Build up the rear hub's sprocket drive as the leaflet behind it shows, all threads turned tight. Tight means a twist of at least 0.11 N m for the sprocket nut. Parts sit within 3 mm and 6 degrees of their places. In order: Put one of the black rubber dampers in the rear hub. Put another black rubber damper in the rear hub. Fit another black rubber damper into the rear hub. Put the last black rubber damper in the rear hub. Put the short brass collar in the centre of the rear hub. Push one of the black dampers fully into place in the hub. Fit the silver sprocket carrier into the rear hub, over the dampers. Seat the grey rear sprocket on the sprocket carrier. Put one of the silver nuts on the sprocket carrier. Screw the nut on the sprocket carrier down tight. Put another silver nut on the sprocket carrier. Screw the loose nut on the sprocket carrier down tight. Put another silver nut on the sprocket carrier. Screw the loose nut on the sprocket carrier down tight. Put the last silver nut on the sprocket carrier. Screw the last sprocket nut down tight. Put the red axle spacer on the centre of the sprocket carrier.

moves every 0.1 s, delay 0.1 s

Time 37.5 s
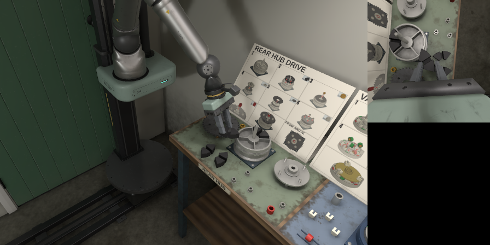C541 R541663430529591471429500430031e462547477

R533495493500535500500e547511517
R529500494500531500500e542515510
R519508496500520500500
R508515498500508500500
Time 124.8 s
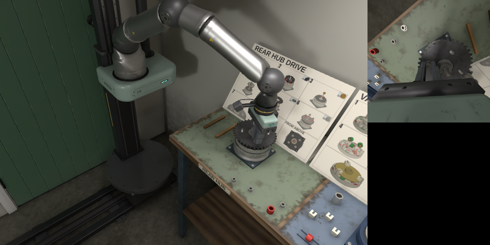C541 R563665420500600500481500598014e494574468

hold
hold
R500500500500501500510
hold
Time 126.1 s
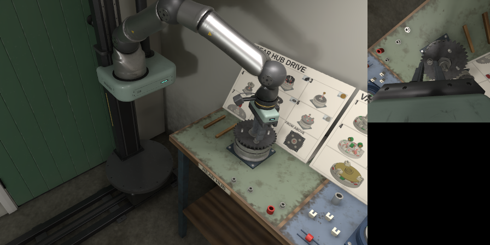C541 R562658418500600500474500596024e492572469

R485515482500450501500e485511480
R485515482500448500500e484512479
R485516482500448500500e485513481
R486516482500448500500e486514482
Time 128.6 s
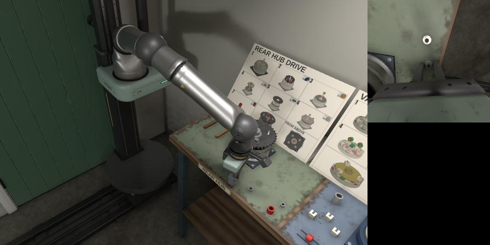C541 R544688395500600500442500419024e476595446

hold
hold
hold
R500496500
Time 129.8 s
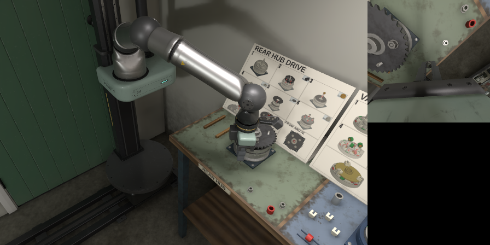C541 R548667404500600499505499400013e473584449

R512487525501446500500
R512487524501445500500
R511488524500445500500e498499500
R511487525500446500500e498500499
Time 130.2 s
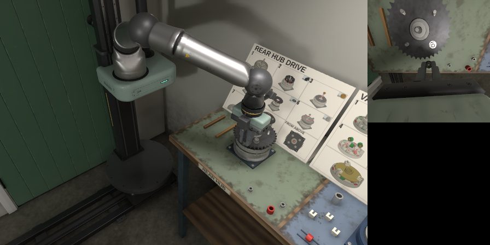C541 R552662414500600500571500429013e472582449

R511487524500446501500e500501499
R512488524500446500500e502501500
R512488525500446500500e502501501
R511487525500445500500e503502500
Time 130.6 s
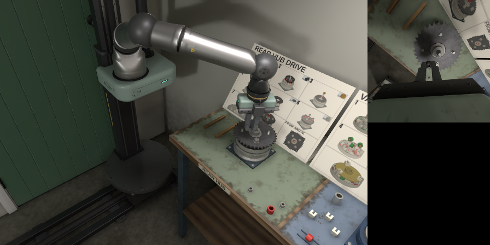C541 R558655426500600500599500515013e471582449

R511487524500445501500e505502500
R511488523500446501500e506503501
R511488524501447500500e507504501
R510496521501454500500e506506500
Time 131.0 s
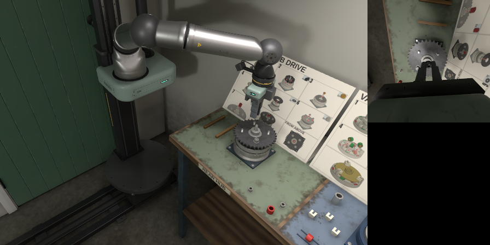C541 R563650437500600500555501584013e473583450

R507509516500465500500e506508498
R505518509500479500500e504511496
R502519503500491500500
R500514501
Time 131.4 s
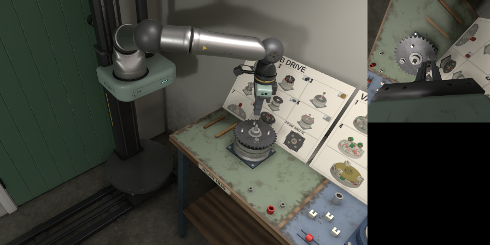C541 R566654443500600500512500599013e476586449

hold
R500501500
R500500500500500500500
hold
R500503499
R500509498
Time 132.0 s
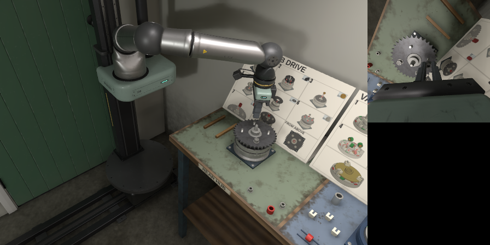C541 R566656443500600500512500599013e476588448

R500514499500499500500
R500514500
R501512500
R501510500
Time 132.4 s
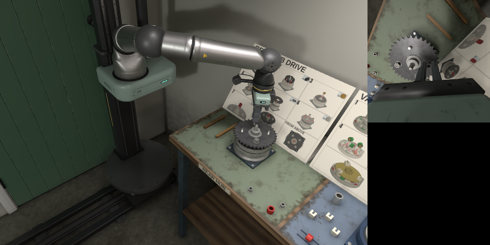C541 R566661442500600500511500599013e476590448

R500507500
hold
hold
R499502499500512500500
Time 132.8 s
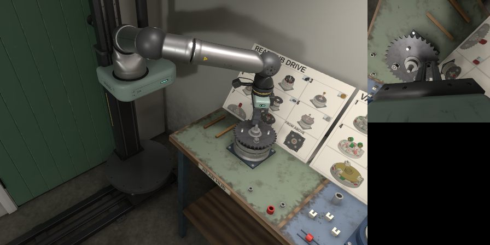C541 R566664442500600500511500599013e477591447

R499502499500526500500e499498501
R500502499500539500500
R500502499500550500500
R500502500500556499500e502489505
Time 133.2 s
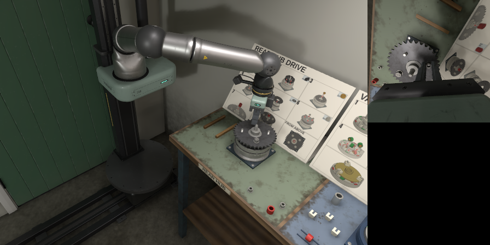C541 R566664442500600500545500589013e477590448

R499502499500557499500
R499502499500556500500
R500502499500557500500e504489508
R500501499500557500500
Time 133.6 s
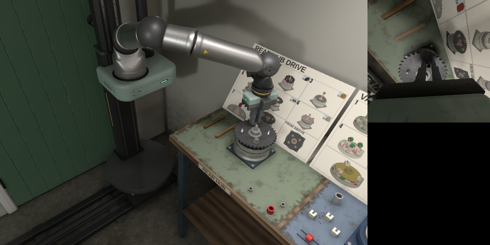C541 R566664442500600500597500526013e478584451

R500501499500556500500
R499502499500556500500e504489508
R499502499500557500500
R500501499500557500500
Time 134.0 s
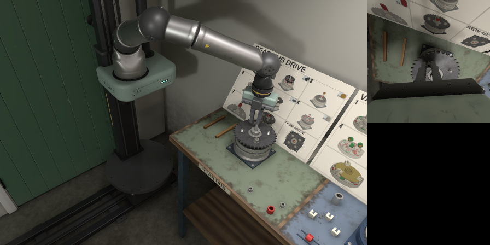C541 R566664442500600500583500444013e480579455

R500501499500556500500e506490511
R500501499500556500500
R500501499500556500500
R500501499500556500500e507491511
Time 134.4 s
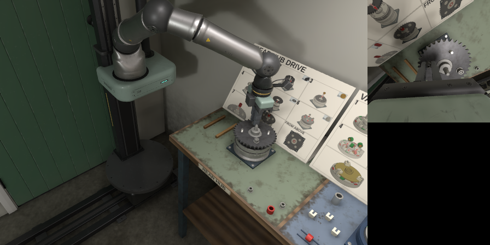C541 R566664442500600500511500401013e482574460

R499501499500556500500
R499501499500556500500
R500502499500556500500
R500502499500556500500e509493512
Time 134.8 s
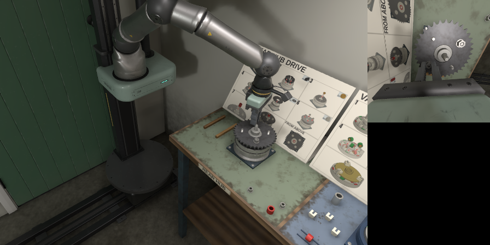C541 R566664442500600500432500427013e486569466

R500501499500556500500
R500501499500556500500
R499501499500556500500
R499501498500556500500e508496512
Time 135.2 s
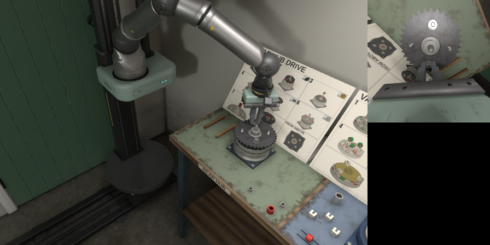C541 R566664443500600500400500504013e490566472

R499501498500556500500
R500501498500556500500
R500501499500556500500
R499501498500556500500e508497512
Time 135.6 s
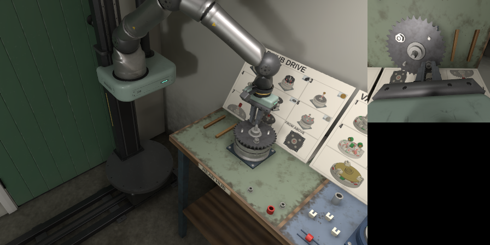C541 R566664443500600500438500578013e493564478

R499501498499554500500
R499501498499544500500
R500501499500531500500
R500501499500517500500
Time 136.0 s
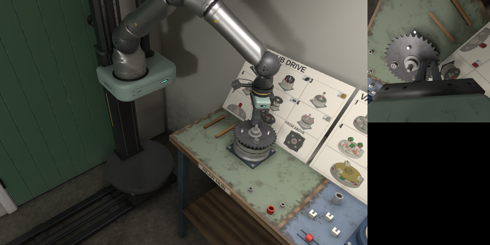C541 R566664443500600500511500599013e497563483

hold
hold
R500501499499499500510
hold
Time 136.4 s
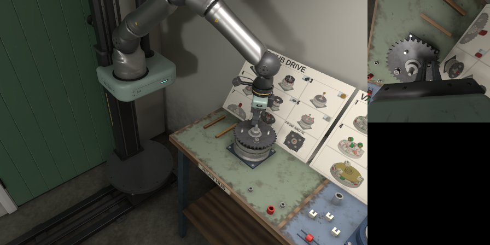C541 R566664443500600500526500597013e498563484

hold
R500500500
R500500500500498500500
R500500500500488500500
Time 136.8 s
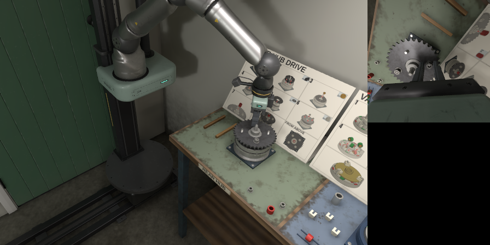C541 R566665442500600499525501597023e498563485

R500500501500474500500e494501491
R500500500500459500500
R500500499500447501500
R500500500500442501500
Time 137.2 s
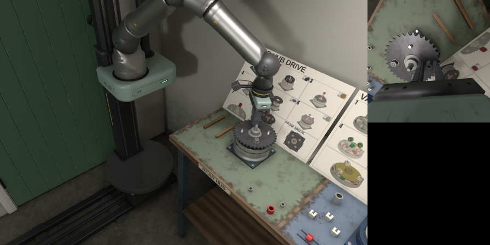C541 R566665442500600500488500599023e496563481

R500500501500442500500e489504484
R500500500500442500500
R500500500500442501500
R500500500500442501500
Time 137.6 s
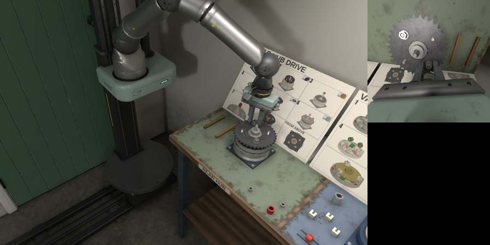C541 R566665442500600499421500562023e491565475

R500500500500442500500e490507484
R500500500500442500500
R500500500500442501500
R500500501500441501500
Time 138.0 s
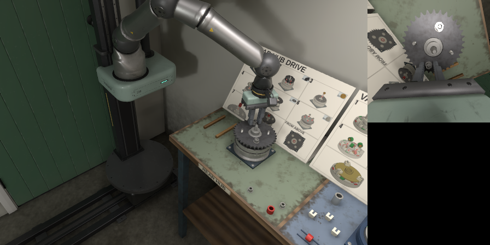C541 R566665442500600500406500467023e488568469

R500501500500441500500e491511484
R500500500500442500500
R500500500500442501500
R500500500500442501500
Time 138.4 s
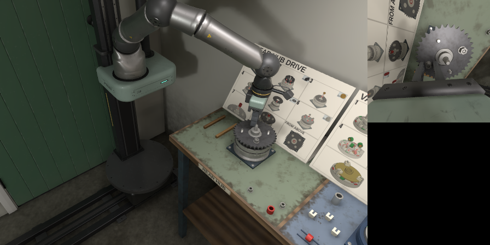C541 R566664442500600500468500405023e484572463

R500500500500442500500e493512486
R500500500500442500500
R500501500500441500500
R500500500500441500500e494514488
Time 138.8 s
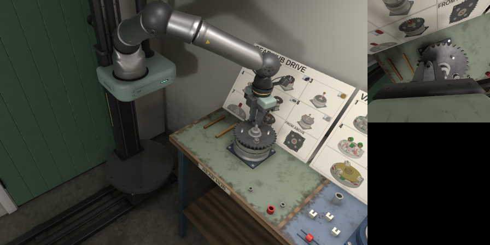C541 R566664442500600500544500410023e481577457

R500500500500442501500
R500500500499442500500
R501500501500441500500e495513491
R500500500500442500500
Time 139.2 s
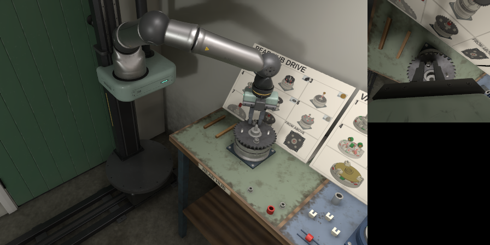C541 R566664442500600500599500490023e479582453

R500501500500442500500
R499500501500442500500e496513492
R500500500500444500500
R500500499500454500500
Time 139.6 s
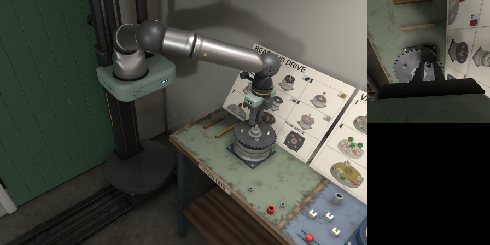C541 R566664442500600500570500571023e477588449

R501499501500467500484e499508496
R500500500500482500500
hold
hold
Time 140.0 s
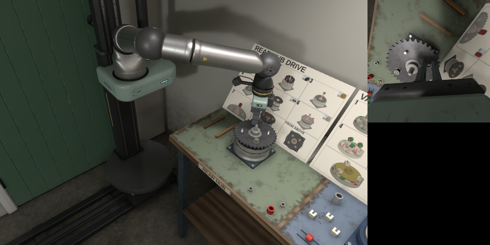C541 R566664442500600500527500596013e476591447

R500501500500503500500
R500501500500513500500
R500501500500526500500
R500501500500541500500
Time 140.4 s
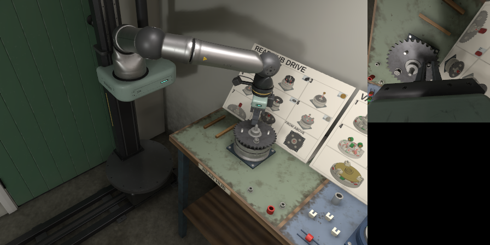C541 R566664442500600500533500594013e476591447

R500501500500552500500e503491505
R500501500500557500500
R500501500500558500500
R500501500500559500500e504488508
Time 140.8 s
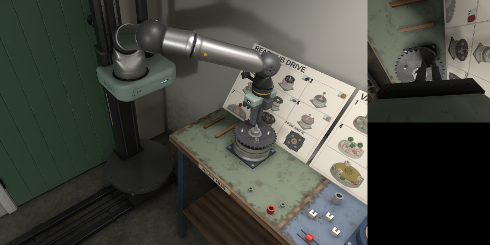C541 R566664442500600500588500548013e478586450

R500501500500559500500
R500501500500558500500
R500501500500558500500e504489509
R500501500500558500500
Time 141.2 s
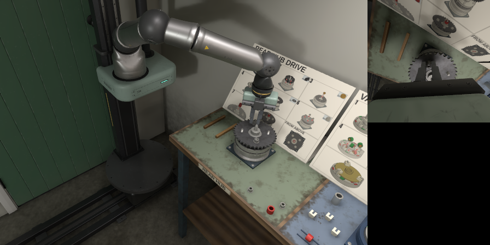C541 R566664442500600500592500461013e480580454

R500501500500559500500
R500501499500559500500e506489511
R500501499500558500500
R500500499500558500500
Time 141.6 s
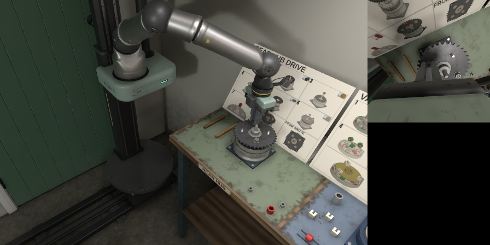C541 R566664442500600500526500404013e482575459

R500501499500558500500e507490512
R500501499500559500500
R500501499500559500500
R500501499499558500500e508492513
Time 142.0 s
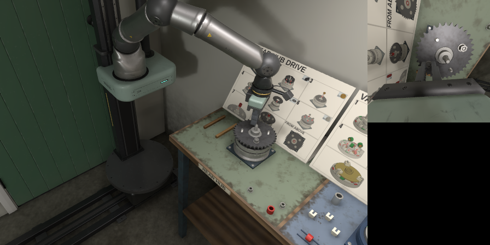C541 R566664442500600500441500419013e485570464

R500500499499558500500
R500500499500558500500
R500500499500558500500
R500500499500559500500e508494513
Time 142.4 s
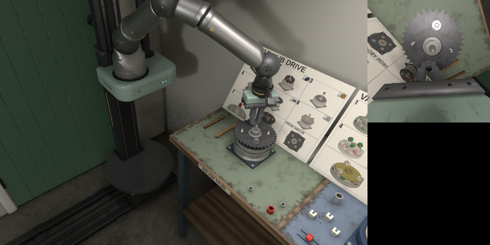C541 R566664443500600500400500495013e489567471

R499500499500559500500
R499500499500558500500
R500500499499558500500
R500500499499558500500e509497513
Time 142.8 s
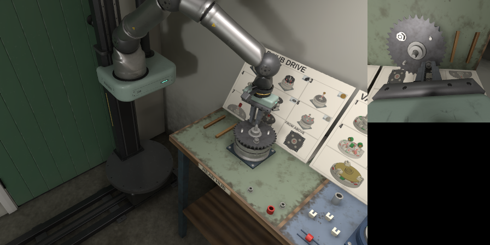C541 R566664443500600501434500575013e493564477

R500500499500557500500
R500500499500546499500
R500500499499533500500
R500500499499518500500
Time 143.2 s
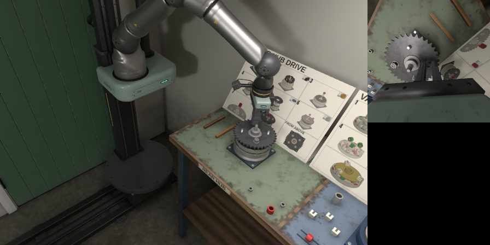C541 R566665443500600500510500600013e497563483

hold
hold
R500500499500499500510
hold
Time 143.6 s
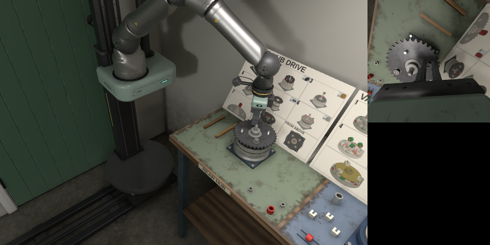C541 R566665443500600500526500597013e498563484

hold
hold
R500500500500498500500
R500500500500487500500
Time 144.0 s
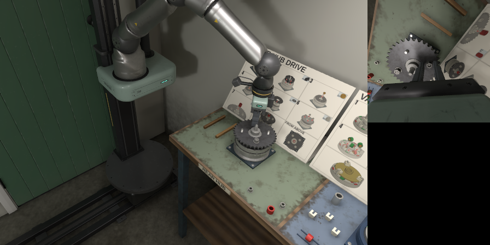C541 R566665442500600500526500597023e497563484

R499500500500474500500
R499500500500459500500
R500500500500448501500e491503486
R500501500500443501500
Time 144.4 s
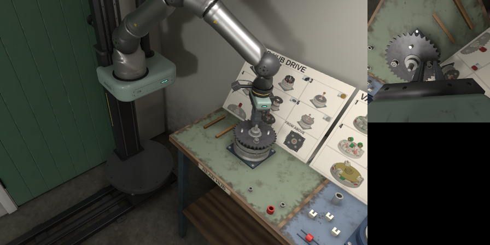C541 R566664442500600500487500599023e496563481

R501500500500441500500
R500500501500441500500
R500501500500442500500e489506484
R500501500500442500500
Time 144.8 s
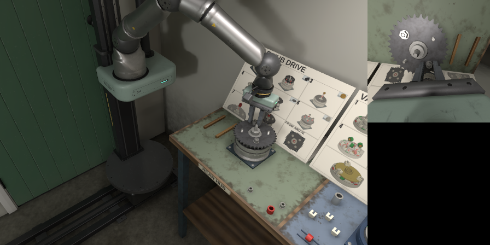C541 R566664442500600500421500562023e492565475

R500500500500442500500
R500500501500442501500
R500500500500442501500e491509484
R500500500500442500500
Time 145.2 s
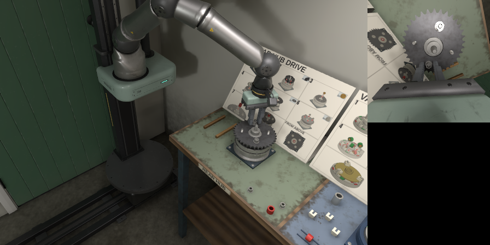C541 R566665442500600500406500466023e488568469

R500500500500442500500
R501500501500441500500
R500500500500441501500e492513486
R499500499500442501500
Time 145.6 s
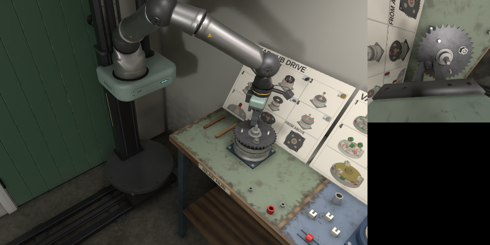C541 R566664442500600500468500405023e484572463

R500501500500442500500
R501501500500442500500
R500500500500442500500e494513488
R500500500500442500500
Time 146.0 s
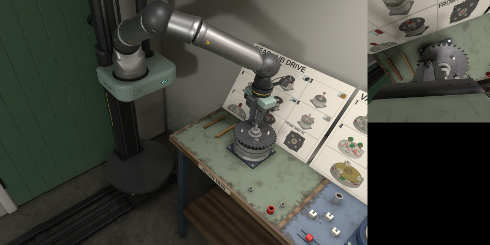C541 R566664442500600500554500416023e481577457

R500500500499441500500
R500500501499441500500e495513490
R500500501500442501500
R500501499500442501500
